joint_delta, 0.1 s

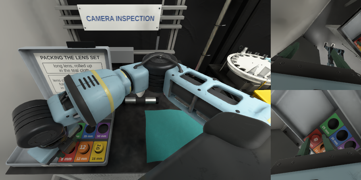R joints 116 3 -91 100 74 -85 65, 431 94 56, 18 11 -98, 54 -84 0, 41. L joints 23 109 27 104 114 -103 22, 400 474 283, 0 0 -100, 0 -100 0, 110. Torso joints 361. Base. Head -30 45. Camera 201 -40 464, 61 -35 -71, -50 -87 0

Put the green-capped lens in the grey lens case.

R521509527511526477497500 B500500500
